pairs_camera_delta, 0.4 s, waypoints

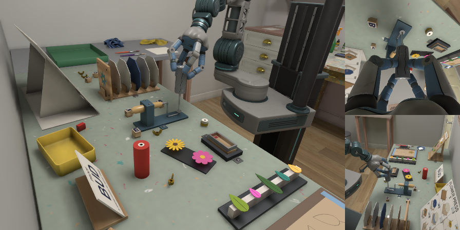R 33 -149 777, -36 92 -18, 38 -3 -92, 38, tips 0 -28 157, 29 0 157, 0 29 157, -29 0 157. Camera 411, 4 -88 -48

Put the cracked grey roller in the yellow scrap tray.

position x=-15 y=-47 z=-42 rotation rx=-0.1 ry=+1.3 rz=+0.7 grip=-15 thumb thumb_x=+0 thumb_y=+11 thumb_z=-4 index index_x=-16 index_y=+0 index_z=-7 middle middle_x=+0 middle_y=-18 middle_z=-7 ring ring_x=+17 ring_y=+0 ring_z=-7
